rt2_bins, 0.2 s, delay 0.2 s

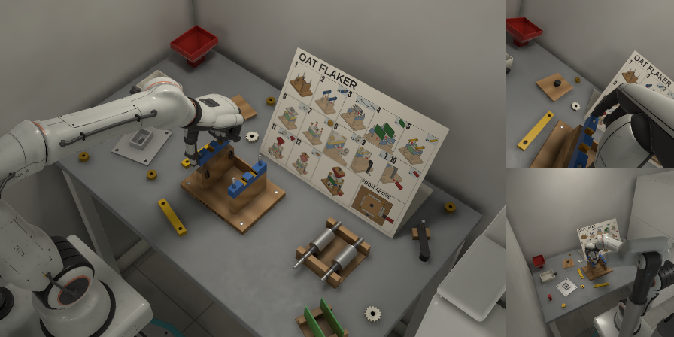R 525 10 995, 1 1 -100, 100 -1 1, 75, tips 22 2 177, 22 132 178, 9 64 89, -14 60 79, -31 60 72. Base. Camera -110 -724 2101, 45 43 -78, 67 -74 -2

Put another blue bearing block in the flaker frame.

0 128 129 119 128 128 128 143 129 128 128 128 128 128 128 128 128 128 128 128 128 128 128 128 128 128
